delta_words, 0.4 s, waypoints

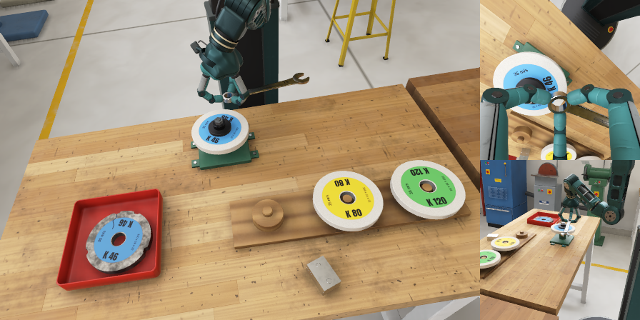R -76 558 659, 5 100 0, 96 -5 26, 26, tips 0 -23 135, 17 10 136, -18 10 136. Base. Camera 697, -7 77 63, 100 9 0

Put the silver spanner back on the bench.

R right 140 up 1 near 33 ccw 26 close 15t500517489i483482483m516485484 B500500500
